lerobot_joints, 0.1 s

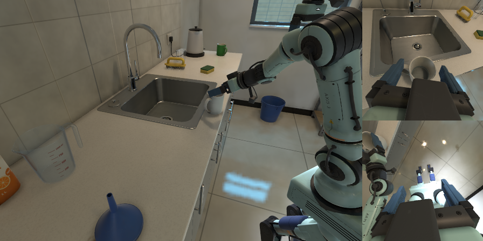R joints -64 24 -26 54 -10 111 34, 297 2 327, 0 0 -100, 0 -100 0, 94. L joints 0 5 12 125 -111 40 112, 452 233 117, 78 29 -55, 34 -94 0, 94. Torso joints 302. Camera -193 726 481, 75 -36 -55, -43 -90 0
{"right_j1.pos": -63.8, "right_j2.pos": 23.9, "right_j3.pos": -26.4, "right_j4.pos": 53.9, "right_j5.pos": -10.5, "right_j6.pos": 111.0, "right_j7.pos": 34.2, "right_grip.pos": 100, "left_j1.pos": -0.2, "left_j2.pos": 4.8, "left_j3.pos": 11.8, "left_j4.pos": 124.6, "left_j5.pos": -110.6, "left_j6.pos": 39.6, "left_j7.pos": 111.9, "left_grip.pos": 100, "t1.pos": 302.2}

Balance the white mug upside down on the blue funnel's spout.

{"right_j1.pos": -63.8, "right_j2.pos": 23.9, "right_j3.pos": -26.4, "right_j4.pos": 53.9, "right_j5.pos": -10.5, "right_j6.pos": 111.0, "right_j7.pos": 34.2, "right_grip.pos": 100, "left_j1.pos": -3.8, "left_j2.pos": 10.9, "left_j3.pos": 13.7, "left_j4.pos": 125.0, "left_j5.pos": -114.3, "left_j6.pos": 57.8, "left_j7.pos": 124.8, "left_grip.pos": 100, "t1.pos": 302.2}
